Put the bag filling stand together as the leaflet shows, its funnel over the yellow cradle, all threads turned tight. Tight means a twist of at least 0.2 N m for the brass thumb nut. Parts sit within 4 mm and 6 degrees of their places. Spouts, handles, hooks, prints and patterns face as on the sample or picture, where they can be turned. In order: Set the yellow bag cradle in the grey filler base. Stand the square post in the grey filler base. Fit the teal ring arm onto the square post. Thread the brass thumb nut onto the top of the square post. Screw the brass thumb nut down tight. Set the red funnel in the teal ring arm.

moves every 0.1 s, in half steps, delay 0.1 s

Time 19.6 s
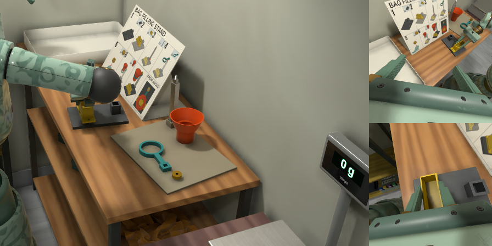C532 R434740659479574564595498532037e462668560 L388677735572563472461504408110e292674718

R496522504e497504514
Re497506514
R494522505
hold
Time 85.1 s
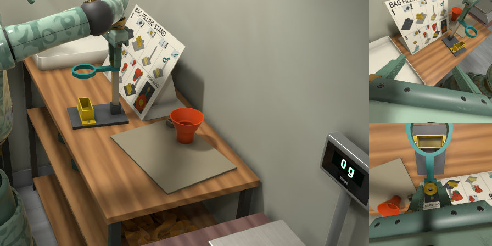C532 R459703662502600500466501594029e453633591 L388677735572563472461504408110e292674718

R500498498504612500500
R500498498504604500500
R500498500502566500500
R500498500500526500500
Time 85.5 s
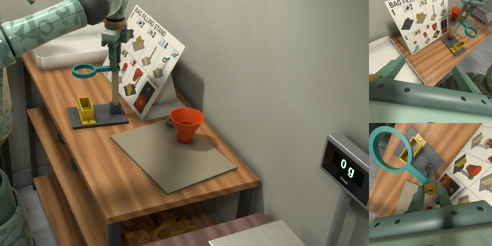C532 R459704662502600500540499592029e450627592 L388677735572563472461504408110e292674718

hold
hold
hold
hold
R498498500500496500513
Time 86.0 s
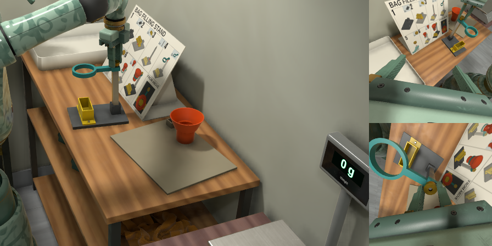C532 R459704662502600500545499590029e450627592 L388677735572563472461504408110e292674718

R498498500500486500500
R500498500500450500500
R500498498498412500500
R500500498498392498500e513526491
